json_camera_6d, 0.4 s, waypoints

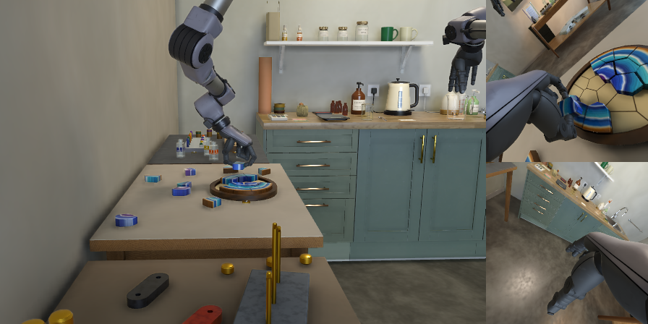R 679 -231 1481, 0 98 20, 22 -20 96, 96, tips 15 -12 123, 26 105 124, 5 106 125, -16 106 122, -40 102 103. L -11 16 1521, -1 98 21, -100 -2 6, 16, tips 15 -25 108, 23 -67 110, 5 -44 63, -12 -42 56, -28 -40 51. Base. Camera 375, 0 -98 -20
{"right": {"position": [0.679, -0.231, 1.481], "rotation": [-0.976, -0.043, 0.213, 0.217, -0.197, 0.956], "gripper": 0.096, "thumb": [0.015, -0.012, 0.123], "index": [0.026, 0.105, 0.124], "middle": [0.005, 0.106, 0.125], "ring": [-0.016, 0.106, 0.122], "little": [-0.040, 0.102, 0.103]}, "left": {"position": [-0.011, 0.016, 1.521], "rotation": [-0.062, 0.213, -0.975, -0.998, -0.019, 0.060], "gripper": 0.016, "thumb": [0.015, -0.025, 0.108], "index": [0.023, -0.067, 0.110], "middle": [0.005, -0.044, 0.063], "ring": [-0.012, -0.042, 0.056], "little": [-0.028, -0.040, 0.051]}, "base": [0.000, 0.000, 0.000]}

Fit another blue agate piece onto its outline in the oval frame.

{"right": {"position": [0.679, -0.231, 1.481], "rotation": [-0.976, -0.043, 0.212, 0.217, -0.197, 0.956], "gripper": 0.096, "thumb": [0.015, -0.012, 0.123], "index": [0.026, 0.105, 0.124], "middle": [0.005, 0.106, 0.125], "ring": [-0.016, 0.106, 0.122], "little": [-0.040, 0.102, 0.103]}, "left": {"position": [0.036, 0.024, 1.491], "rotation": [-0.609, 0.163, -0.776, -0.793, -0.124, 0.597], "gripper": 0.001, "thumb": [0.016, -0.033, 0.106], "index": [0.022, -0.059, 0.107], "middle": [0.005, -0.044, 0.063], "ring": [-0.012, -0.042, 0.056], "little": [-0.027, -0.040, 0.051]}, "base": [0.000, 0.000, 0.000]}
